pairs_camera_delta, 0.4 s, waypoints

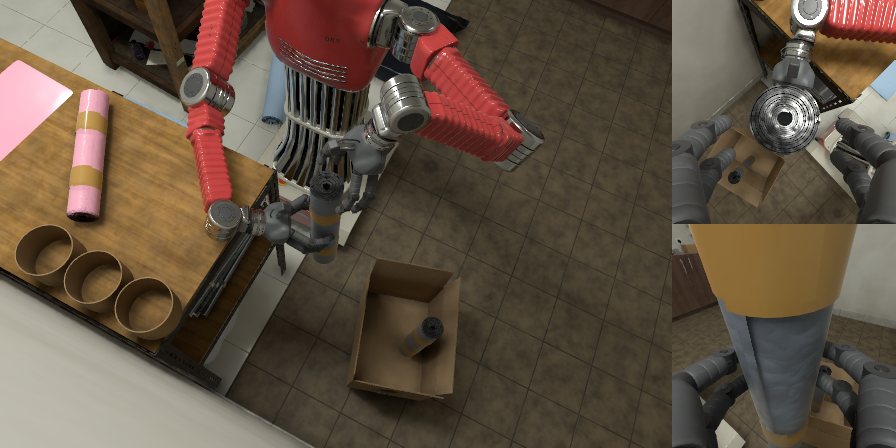R -28 3 1119, 92 4 40, 13 91 -39, 62, tips 18 -41 146, 18 37 146, -18 38 146, -18 -41 146. L 6 -81 948, -45 47 76, -32 -88 36, 99, tips 18 57 146, 18 -58 147, -18 -58 147, -18 56 147. Camera 1851, 7 -40 -91

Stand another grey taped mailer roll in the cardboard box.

R: position x=-1 y=-1 z=-2 rotation rx=+0.0 ry=+0.1 rz=+0.0 grip=-15 thumb thumb_x=+0 thumb_y=+35 thumb_z=-10 index index_x=+0 index_y=-51 index_z=-23 middle middle_x=+0 middle_y=-50 middle_z=-21 ring ring_x=+0 ring_y=+51 ring_z=-19 | L: position x=-21 y=+21 z=+36 rotation rx=+0.1 ry=+0.0 rz=+0.1 grip=-10 thumb thumb_x=+0 thumb_y=-4 thumb_z=+0 index index_x=+0 index_y=+6 index_z=+0 middle middle_x=+0 middle_y=+6 middle_z=+0 ring ring_x=+0 ring_y=-8 ring_z=+0
